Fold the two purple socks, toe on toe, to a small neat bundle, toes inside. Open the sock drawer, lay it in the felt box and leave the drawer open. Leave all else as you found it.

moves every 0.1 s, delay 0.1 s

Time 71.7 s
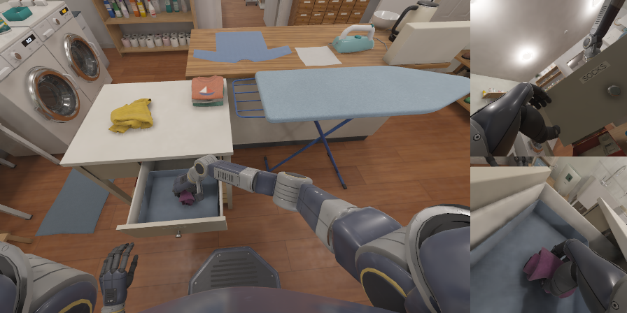C555 R446681329500600500400500492028t515525624i521568625m504569625r487563622l472566609e538608301 L410670270493545589504589455050t515486624i521420626m504421625r488420621l472418609e435604189

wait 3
Rt500500501i500501500m500501500r500501500
Rt500490502i500510502m500510501r500512502l500509501
Rt500476501i500522502m500524501r500528502l499525499
Rt500471499i500530499m500528500r501531500l498529496
Rt500478498m500521499r501523498l500519496
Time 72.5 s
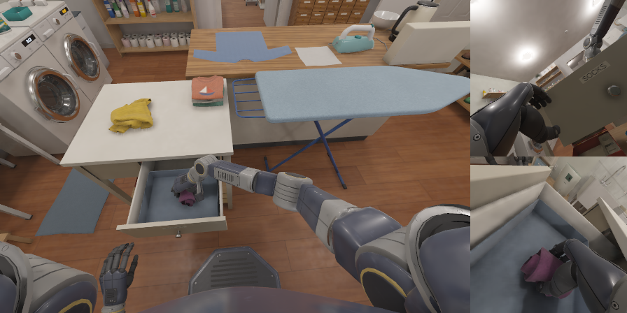C555 R446681329500600500400500492051t515514626i521579627m504581626r487577624l471577611e538608301 L410670270493545589504589455050t515486624i521420626m504421625r488420621l472418609e435604189

Ri500512498r500513498l502510496
Rl502506497
hold
R501496499
R501486499
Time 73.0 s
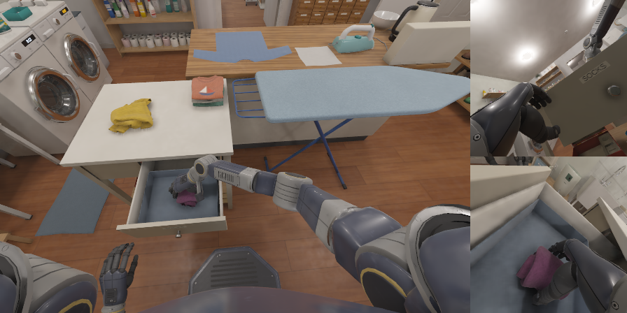C555 R446681329500600500400500492095t515492624i521602625m504602626r487602622l473599605e538608301 L410670270493545589504589455050t515486624i521420626m504421625r488420621l472418609e435604189

R500477499
R500471499
R501466499e509492510
R501460500e509489513
R501456500
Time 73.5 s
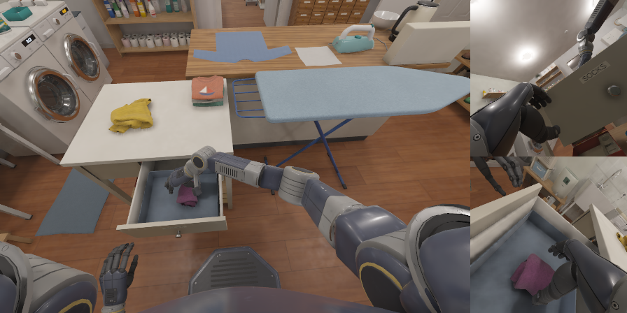C555 R446666329500600500400500492095t515492624i521602625m504602625r487602622l473599605e542606304 L410670270493545589504589455050t515486624i521420626m504421625r488420621l472418609e435604189

R503453499
R507454498
R515458498
R524462498e521492507
R533467497e528495503
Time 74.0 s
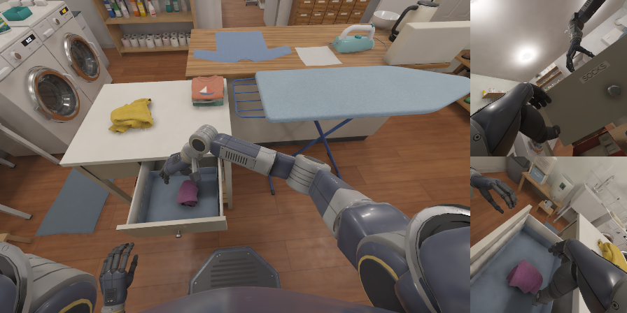C555 R451642329500600501400500493095t515492624i521602625m504602625r487602622l473599605e548601310 L410670270493545589504589455050t515486624i521420626m504421625r488420621l472418609e435604189

R538471496e531499499 L501499499
R540472496e531500496
R541472496e530499495
R541472496e529497495
R536476496
